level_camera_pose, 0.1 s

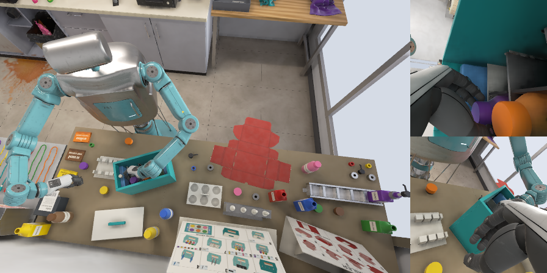R -647 943 137, 1 100 1, 86 -1 51, 16, tips 15 31 124, 21 62 125, 4 62 125. L -401 1053 174, -30 85 -43, 88 6 -48, 43, tips 15 -18 125, 21 -76 126, 4 -75 125. Base. Camera 1205, -1 93 38, 100 1 0
R338736284501600501586499551016t500500500i500500500m500500500 L400763293470585457588506452043t500500500i500500500m500500500 B500500500

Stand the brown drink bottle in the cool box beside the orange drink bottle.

R337736283501600501588499548025t500493500i500507500m501507500 L400762294470585457588506453042
